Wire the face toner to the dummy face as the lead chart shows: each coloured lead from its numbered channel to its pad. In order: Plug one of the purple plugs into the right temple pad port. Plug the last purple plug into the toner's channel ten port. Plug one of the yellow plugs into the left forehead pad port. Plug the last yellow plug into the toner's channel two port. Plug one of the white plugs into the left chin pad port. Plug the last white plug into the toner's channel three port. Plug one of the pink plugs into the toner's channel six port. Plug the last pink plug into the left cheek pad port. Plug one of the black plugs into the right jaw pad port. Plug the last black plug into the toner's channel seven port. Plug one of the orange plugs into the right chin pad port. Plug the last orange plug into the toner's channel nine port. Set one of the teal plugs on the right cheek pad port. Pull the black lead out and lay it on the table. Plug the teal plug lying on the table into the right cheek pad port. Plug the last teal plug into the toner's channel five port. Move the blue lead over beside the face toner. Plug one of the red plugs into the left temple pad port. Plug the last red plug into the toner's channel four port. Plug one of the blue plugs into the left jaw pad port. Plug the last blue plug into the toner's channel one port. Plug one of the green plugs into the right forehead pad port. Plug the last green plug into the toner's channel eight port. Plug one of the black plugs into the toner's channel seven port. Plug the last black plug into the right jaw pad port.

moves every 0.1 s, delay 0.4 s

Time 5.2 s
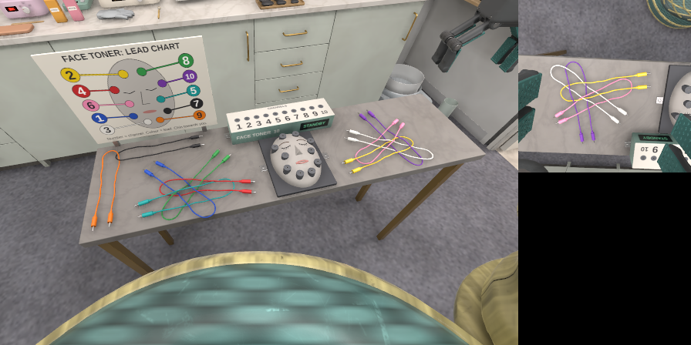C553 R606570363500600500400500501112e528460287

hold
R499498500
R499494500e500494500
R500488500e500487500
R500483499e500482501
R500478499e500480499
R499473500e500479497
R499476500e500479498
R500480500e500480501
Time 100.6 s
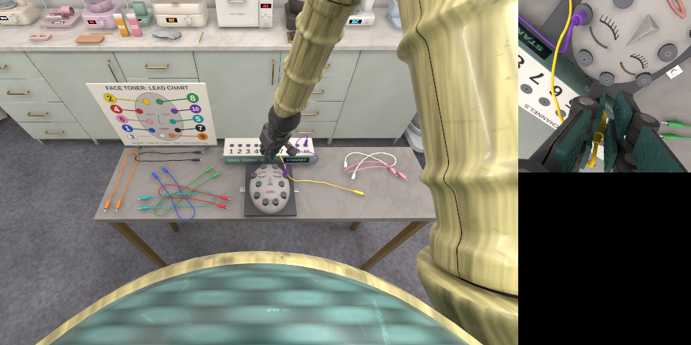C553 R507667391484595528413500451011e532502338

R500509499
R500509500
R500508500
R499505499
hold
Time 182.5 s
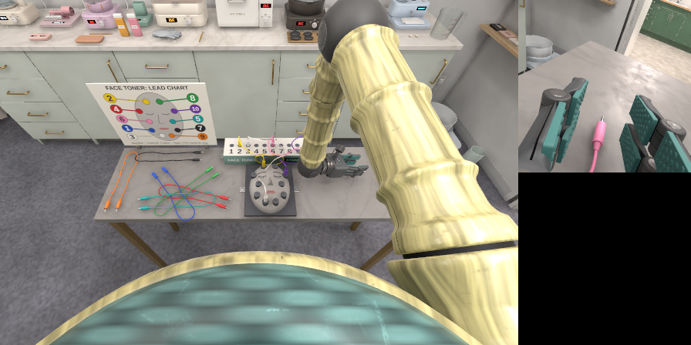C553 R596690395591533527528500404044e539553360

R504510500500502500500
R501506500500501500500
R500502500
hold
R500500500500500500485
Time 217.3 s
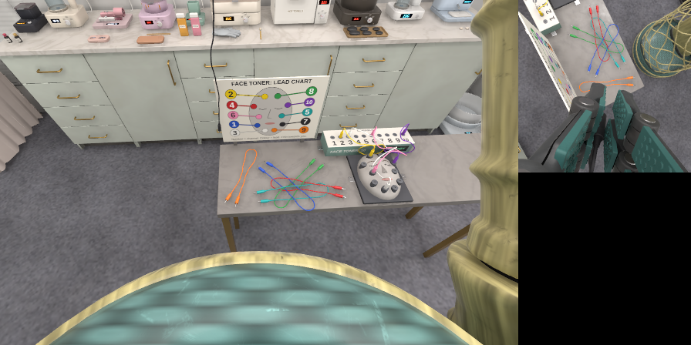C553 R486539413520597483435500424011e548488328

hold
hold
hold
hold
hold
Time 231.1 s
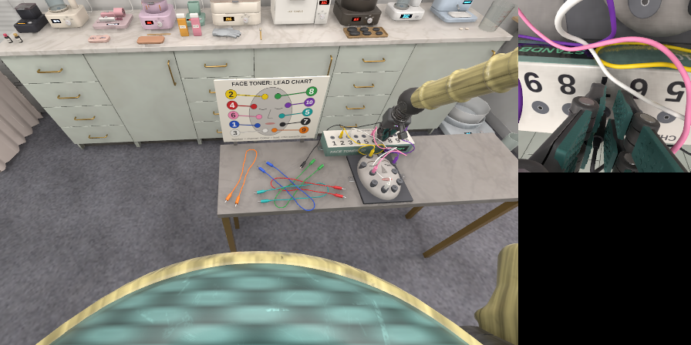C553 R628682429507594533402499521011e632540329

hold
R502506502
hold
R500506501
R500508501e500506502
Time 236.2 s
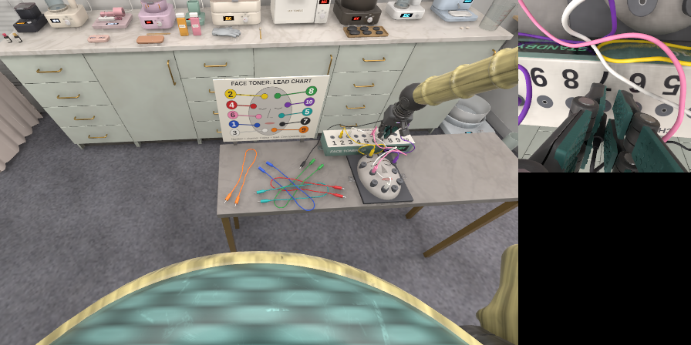C553 R628678428507595531402500521011e633538327

hold
hold
R499499500
R499496500
R501495500
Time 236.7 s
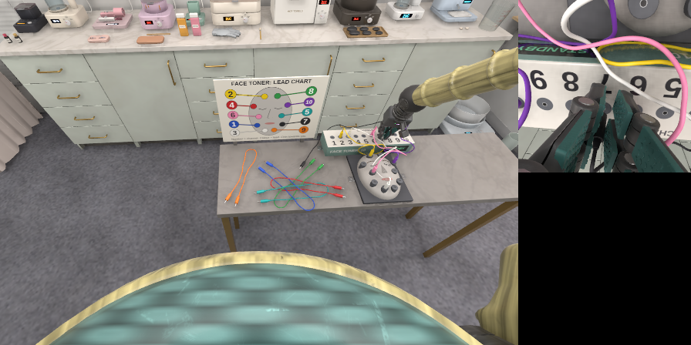C553 R628679429507594532402500522011e632538328

R502497499
R501501499
R500504500e501504501
R500504500e501503501
R500503499e500502501
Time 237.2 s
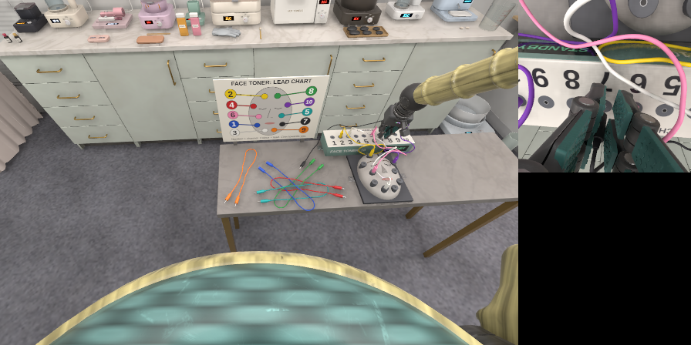C553 R629678428507595531402500521011e633538327

R500503499e500503501
Re500503501
hold
hold
R500499499
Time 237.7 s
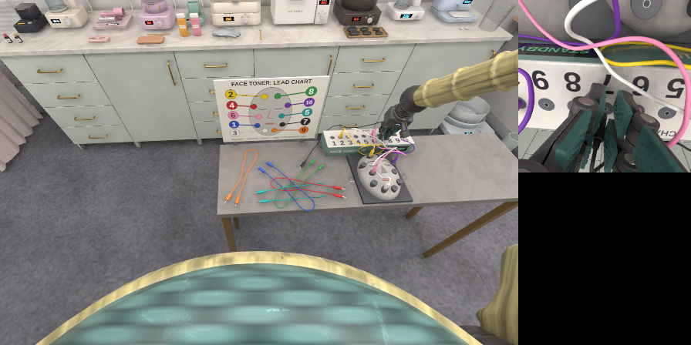C553 R629680429507594532402499521011e633539327

R500495499
R497495500
R494497501
R495501501
R498504501
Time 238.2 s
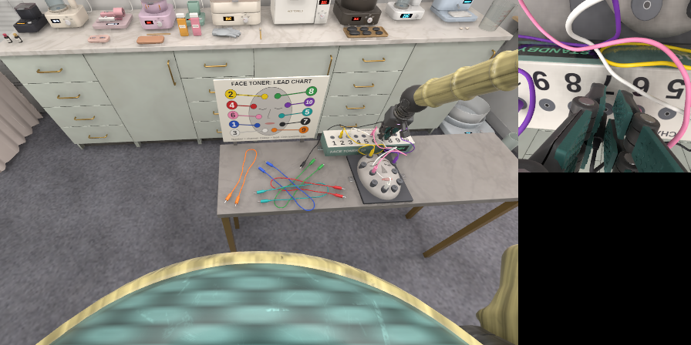C553 R629679428507595532402500521011e633539327

R500505500
R500504500
hold
hold
R500499499
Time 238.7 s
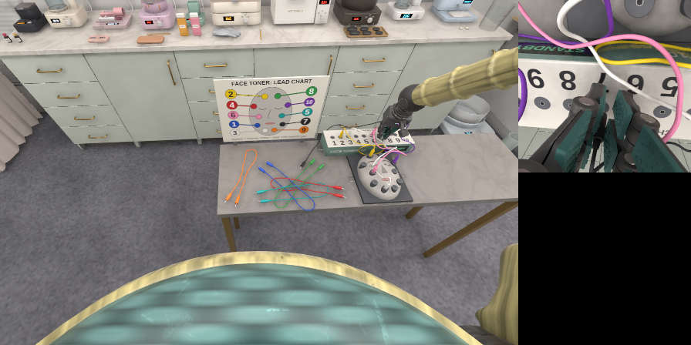C553 R628680429507595532402500521011e632538327

R500495499
R500495498
R500497497
R500501497e502501499
R500504499e502504500
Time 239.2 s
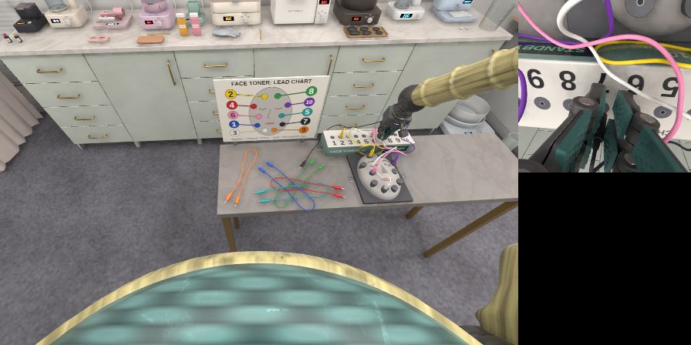C553 R628679428507595532402500521011e632538327

R500506500e500505502
R500504500e499503502
R500503499e500502501
Re500502501
hold
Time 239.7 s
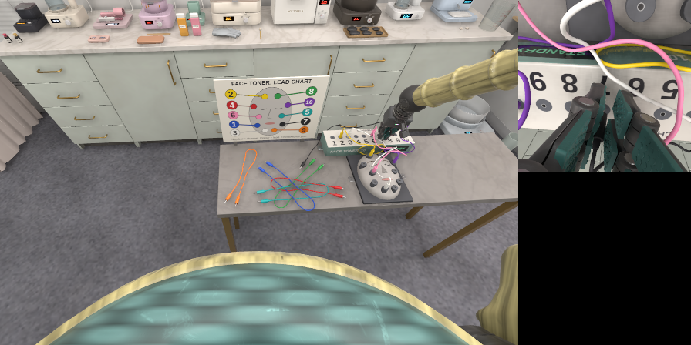C553 R628680428507595532402500521011e633538327

hold
R500499499
R501495499
R500494502
R499497504
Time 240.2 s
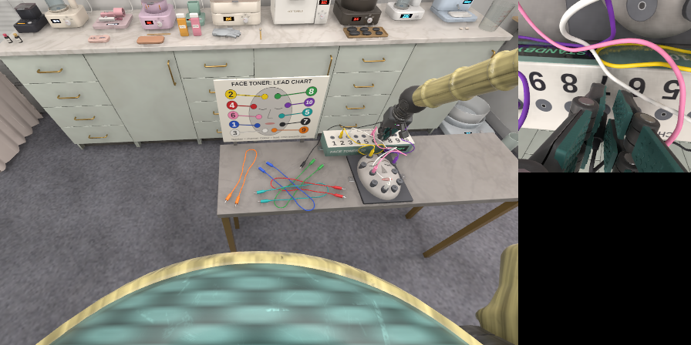C553 R628680428507594532402500521011e633538327

R499502503
R499504502
R499504501
R500504500
hold
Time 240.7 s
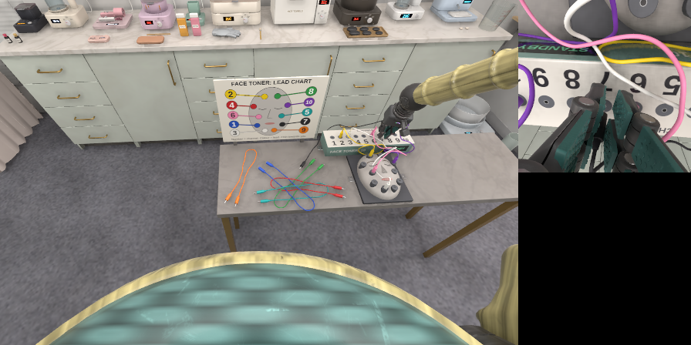C553 R628679429507595531402500521011e633538327

hold
R500504499
hold
R499500499
R499495499e503499497
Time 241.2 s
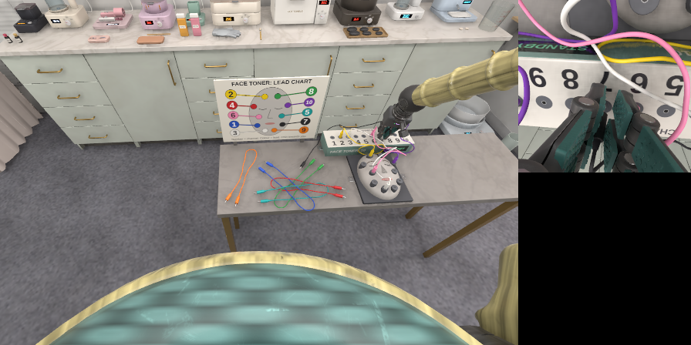C553 R629680429507594532402500521011e633539328

R500487500e504494494
R500480500e504489492
R499473499e505486490
R499469499e505484489
R499471500e504484489
R499478500e503489492
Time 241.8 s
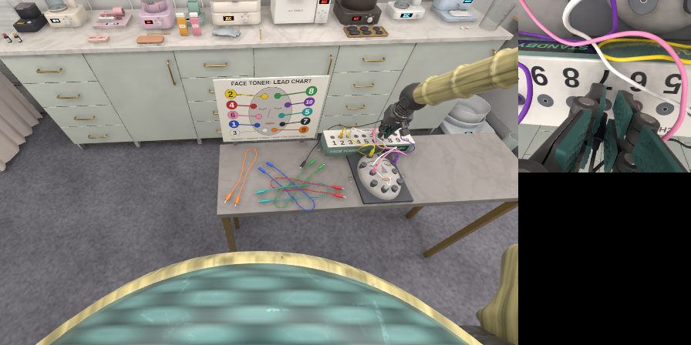C553 R628677429507595532402500521011e633538326

R500488500e502495496
R501496500e501498498
hold
hold
hold
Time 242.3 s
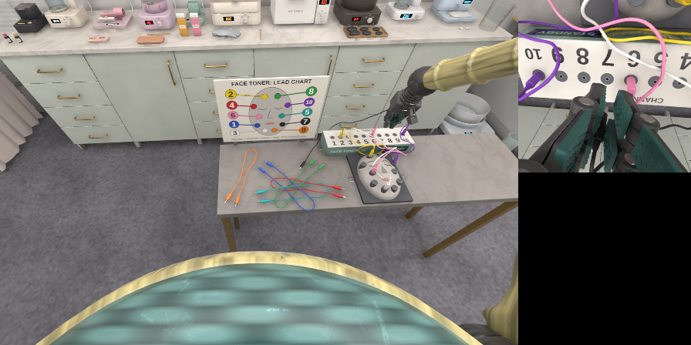C553 R628664429507595532402500521011e635530321

hold
R498499500
R497499501
hold
hold
hold
